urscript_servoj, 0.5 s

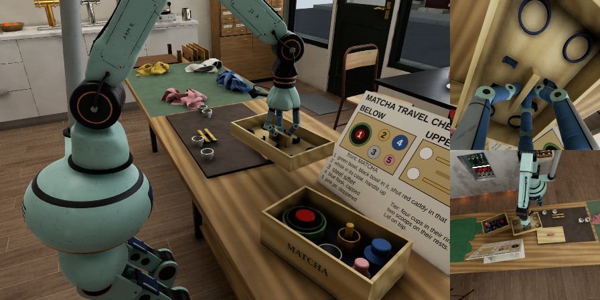R joints 15 19 105 3 48 -27, 437 -117 154, -1 1 -100, 98 18 -1, 5, tips 0 -16 145, 5 6 142, -5 6 142. Torso joints 255. Base. Camera -55 -878 583, 34 82 -47, 92 -39 -2
servoj([0.2588, 0.3316, 1.8397, 0.0584, 0.8340, -0.4758])
rq_move(246)
set_thumb([0.000, -0.016, 0.145])
set_index([0.005, 0.006, 0.142])
set_middle([-0.005, 0.006, 0.142])
set_torso([0.255])
set_base([0.000, 0.000, 0.0000])

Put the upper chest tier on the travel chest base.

servoj([0.5566, 0.3994, 1.7231, 0.0922, 0.8966, -0.8388])
rq_move(212)
set_thumb([0.000, 0.013, 0.126])
set_index([-0.021, -0.012, 0.118])
set_middle([0.021, -0.012, 0.117])
